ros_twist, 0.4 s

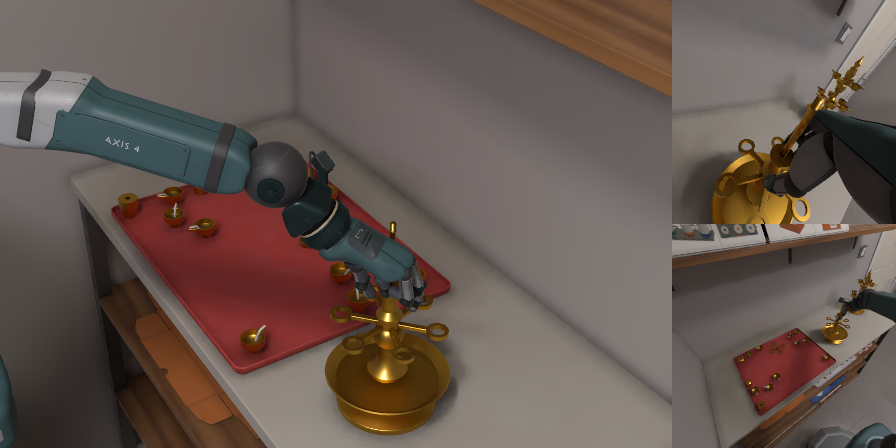R 568 -357 178, 29 15 -95, 49 -87 1, 26, tips 15 18 124, 15 75 126, 6 43 74. Base. Camera -29 -1129 930, 46 70 -55, 83 -55 0

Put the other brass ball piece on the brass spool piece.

twist: {linear: {x: -0.037, y: -0.005, z: 0.073}, angular: {x: 0.02, y: -0.02, z: -0.06}}
gripper: {position: 0.032}
thumb: {thumb_x: 0.000, thumb_y: -0.010, thumb_z: 0.000}
index: {index_x: 0.000, index_y: 0.009, index_z: 0.000}
middle: {middle_x: 0.000, middle_y: 0.000, middle_z: 0.000}
cmd_vel: {linear: {x: 0.000, y: 0.000}, angular: {z: 0.000}}
